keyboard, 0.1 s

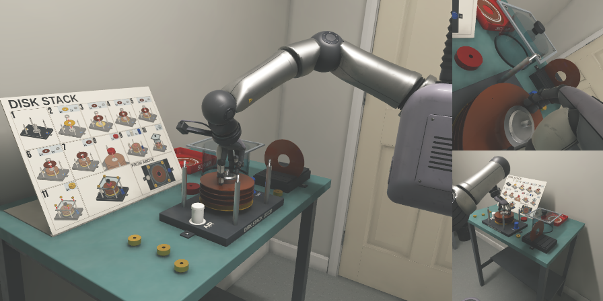R 19 292 823, 0 100 0, 40 0 92, 65, tips 12 1 105, 20 80 105, 5 77 105, -8 35 51. Base. Camera 388, 1 27 96, 100 -5 0

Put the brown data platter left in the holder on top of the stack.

> r1 x1
